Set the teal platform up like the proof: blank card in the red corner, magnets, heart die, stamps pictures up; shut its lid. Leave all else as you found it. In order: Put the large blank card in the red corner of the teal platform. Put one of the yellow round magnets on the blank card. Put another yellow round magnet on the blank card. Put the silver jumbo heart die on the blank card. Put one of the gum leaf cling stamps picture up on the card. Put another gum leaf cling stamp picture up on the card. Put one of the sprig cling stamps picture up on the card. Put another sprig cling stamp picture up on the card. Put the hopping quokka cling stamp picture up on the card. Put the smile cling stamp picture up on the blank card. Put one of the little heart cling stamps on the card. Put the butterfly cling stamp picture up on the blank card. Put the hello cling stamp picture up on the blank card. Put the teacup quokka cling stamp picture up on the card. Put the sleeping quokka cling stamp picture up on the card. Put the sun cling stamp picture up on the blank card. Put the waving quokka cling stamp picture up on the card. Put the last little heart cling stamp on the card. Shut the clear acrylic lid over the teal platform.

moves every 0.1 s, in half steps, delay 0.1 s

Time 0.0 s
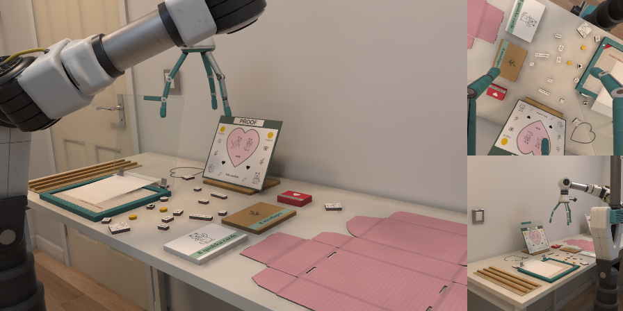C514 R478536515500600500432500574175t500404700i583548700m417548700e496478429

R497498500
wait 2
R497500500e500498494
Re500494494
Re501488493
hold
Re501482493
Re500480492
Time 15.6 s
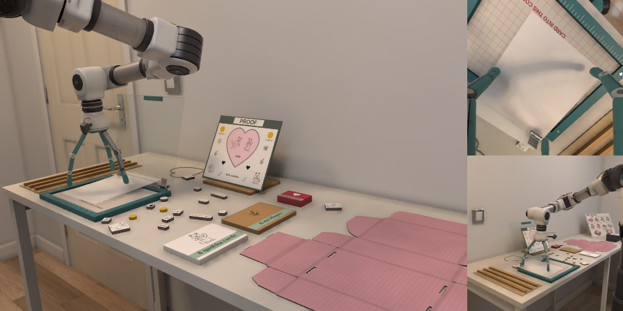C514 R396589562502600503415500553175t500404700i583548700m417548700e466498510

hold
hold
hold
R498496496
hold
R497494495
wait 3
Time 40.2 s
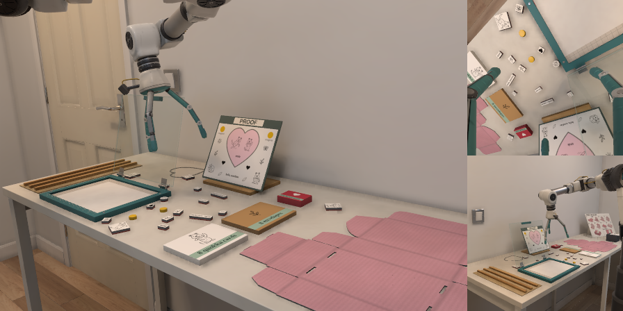C514 R453559533521596483527511596175t500404700i583548700m417548699e486463475

hold
hold
hold
R497498497
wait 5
R497506489503502503500t500502500i498499500m503498500
R495520479504502504500t500508500i493496500m508496500
R492542458509502511500t500511500i490494500m511494500e507478453
R491562438514502515500t500511500i490494500m510494500e505470437
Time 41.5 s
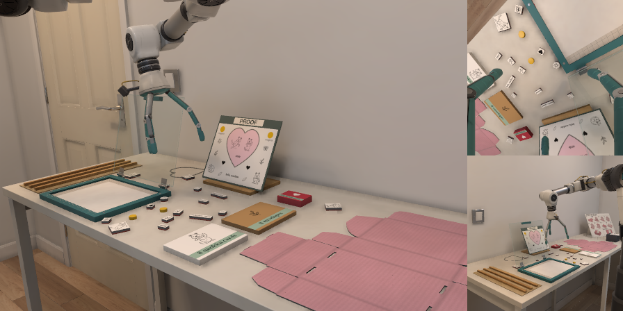C514 R452563531519597485527510596161t500412700i575543700m425543700e486462473

R490584418517504520500t500511500i490495500m510494500e504460423
R487596407520506523500t500511500i490495500m510494500e503456419
R487598407520506523500t500510500i491495500m510494500
R487592421518504522500t500510500i491494500m510494500
R490572445512502516500t500510500i491494500m510494500
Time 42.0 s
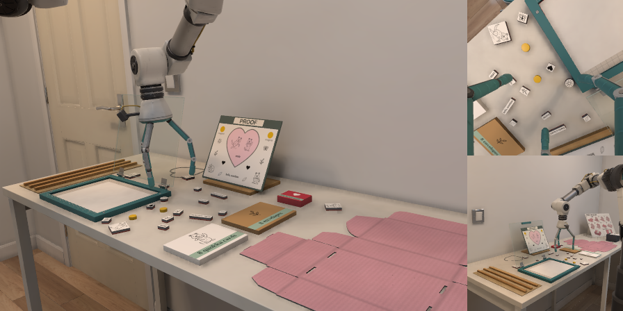C514 R450582515504600497529502596125t500430700i560535700m442534699e487455459

R493554469t500510500i490494500m510494500
R498530487t500511500i490494500m510494500
R497514495501500501500t500511500i490494500m510494500
Rt500511500i490494500m510494500
Rt500511500i490494500m510494500
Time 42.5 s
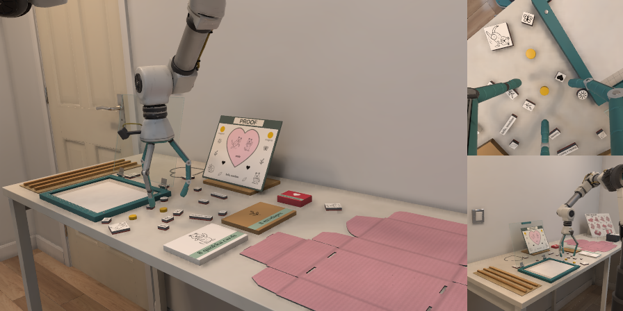C514 R449589511500600500530500595087t500448700i544525700m458524699e487454459

Rt500512500i490494500m510494500
Rt500512500i489494500m510494500
Rt500512500i489494500m510494500
Rt500513500i489494500m511494500
R496498502t500513500i489494500m511494500
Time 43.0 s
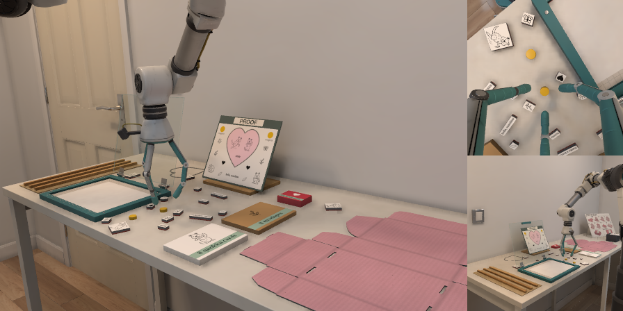C514 R449589511500600500530500595048t500469700i527515700m474515700e487454459

Rt500505499i494497499m505497499
Rt500517495i479488493m520489493
Rt500504500i497498500m502499500
Rt500510498i489493497m511494497
Rt500494502i508505503m492505503
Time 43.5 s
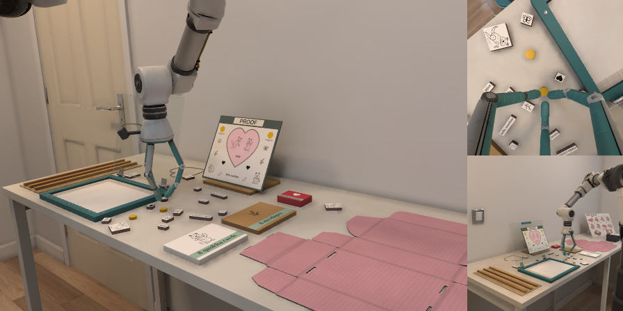C514 R449589512500600500530500595017t500484698i512507698m488507697e487455460

hold
R497502497t500494502m492504503
R497510497
R498520496
R498530496
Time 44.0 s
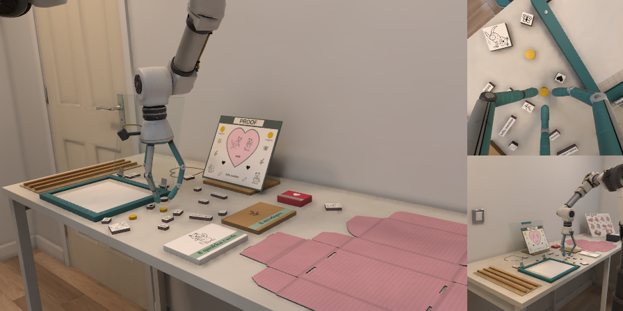C514 R449590511500600500530500595029t500479700i518511699m482510699e487455460

R500534497
R500532497
R498524496
R497512497
hold
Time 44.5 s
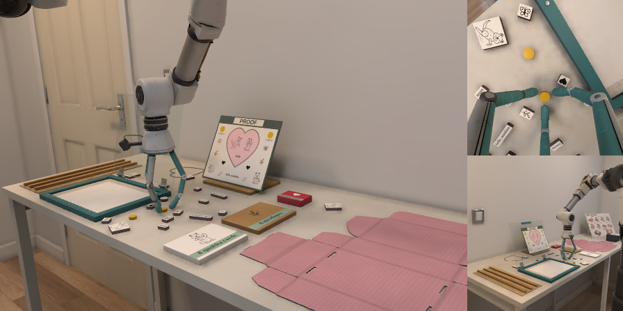C514 R449597511500600500530500595029t500479700i518511699m482510700e487458464

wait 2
Rt500505500i497498500m505498500
R497500500
Rt500505500i497498500m505498500
Rt500505500i497498500m504497500
Rt500505500i497498500m504497500
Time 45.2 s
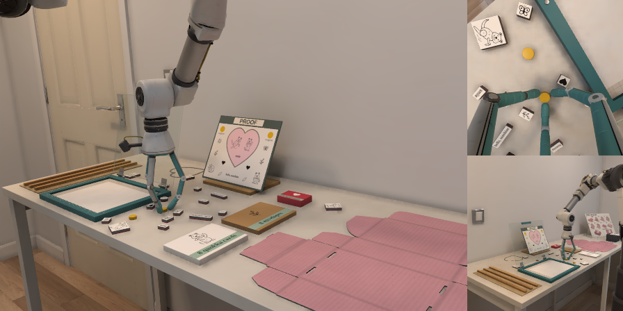C514 R449597511500600500530500595019t500484700i515509699m487508700e487459464

R497496497t500506500i496498500m504497500
R497486497t500503499i497498499m504497499
R494470500500502500500t500506497i493496497m508495496
R483448519500506500500t500505497i493495497
R468434544500514500500m507496497
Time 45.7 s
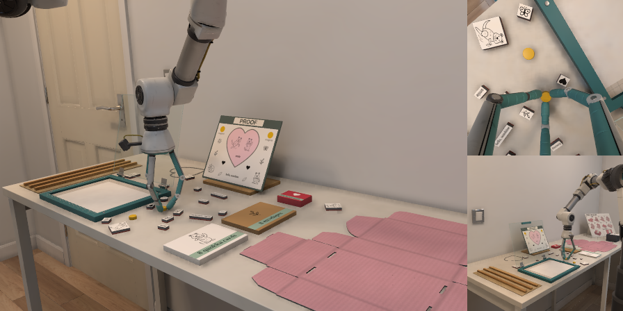C514 R449595511500600500530500595015t500487700i513508699m489507700e487458463

R443442578500522500500
R428462604499530499500
R421484615500532500500
R428498607500530500500
R445510577500522500500
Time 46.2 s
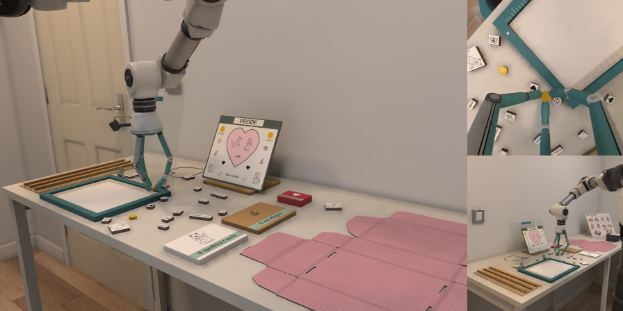C514 R437586529500600500546500589015t500487699i513508699m489507699e486466475

R466520544500514500500
R483518519
hold
hold
hold
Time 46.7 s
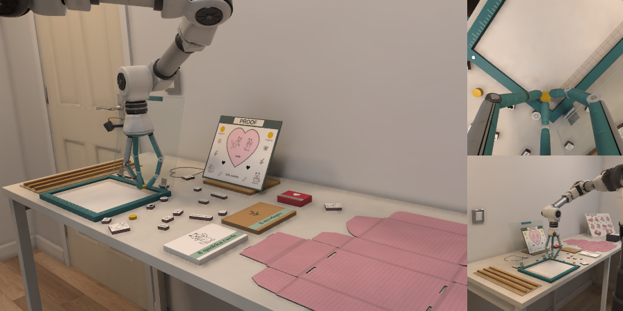C514 R432589537500600499553501585015t500487699i513508699m489507699e484471482

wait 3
R498498496
hold
hold
R500500494
R501506493t500505499i492497497m506496498
R501512493
R500518494
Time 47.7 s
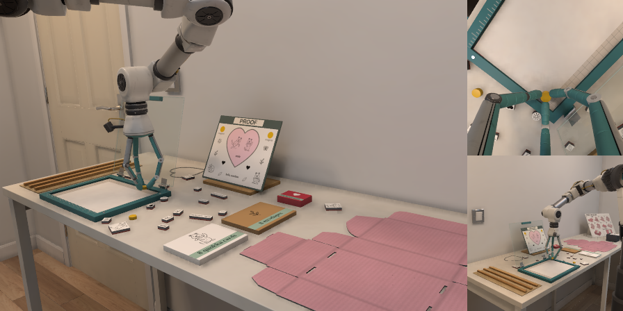C514 R432590537500600500553500585015t500487699i513508699m489507699e484471482

R498518496
R497516497
R497512497i494496498
R499510499
hold
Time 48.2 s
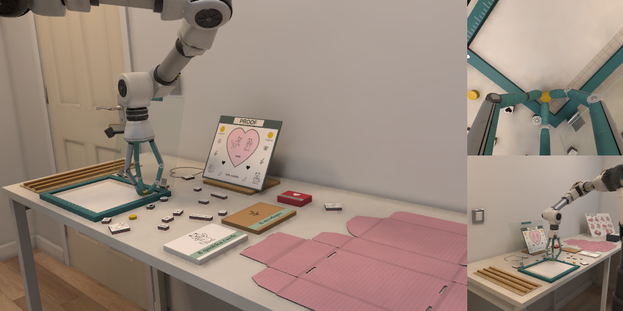C514 R432594536500600500553500585015t500487699i513508699m488507699e484473483

hold
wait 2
R497496497t500503499i497498499m504499499
Rt500499500i499500500m500499500
R497494497i501500500m499500500
R497492497t500498500i501501500m498501500
